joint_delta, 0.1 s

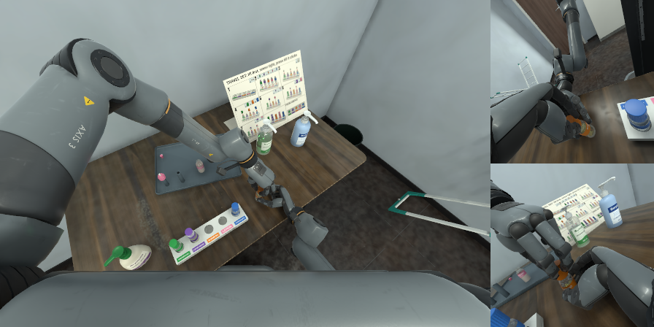R joints -22 18 -29 87 -38 16 114, 422 -65 40, 24 88 -40, 97 -26 1, 21, tips 17 27 124, 25 66 125, 6 64 125, -14 43 56. L joints 94 24 -136 87 11 28 50, 419 -54 91, 2 -1 -100, 52 86 0, 11, tips 17 -33 123, 24 -56 123, 6 -65 125, -13 -42 57. Torso joints 735. Base. Head 0 57. Camera 120 -1 727, 55 0 -84, 0 -100 0

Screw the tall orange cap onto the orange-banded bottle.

R500498499498499501498485t505537485i498479493m500482492r500500500 L505466485446479580474489t501493497i500502499m500505498r500500500 B500500500
